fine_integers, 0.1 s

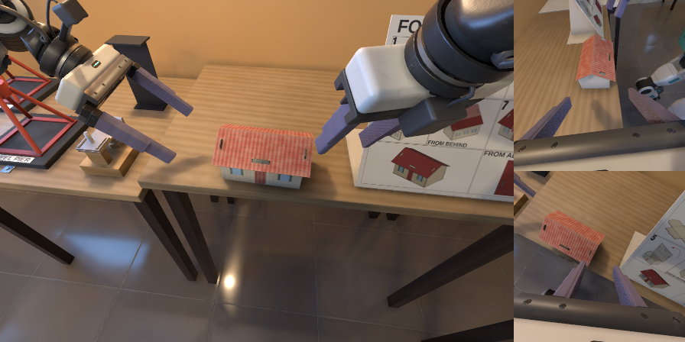R 415 -117 153, 45 11 -89, 24 -97 0, 60. L 496 168 100, 0 -72 -69, -100 -1 1, 128. Base. Head 2 49. Camera 148 3 383, 66 3 -75, 4 -100 0
41541,-11723,15294,-29732,-3654,-7252,6017,49614,16792,10036,17537,-17355,7382,12800,0,0,0,382,8481

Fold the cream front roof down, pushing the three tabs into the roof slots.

40931,-13676,15899,-29539,-4410,-7066,6017,48675,19282,12208,18728,-17363,6857,12800,-5,1,-1,380,8476
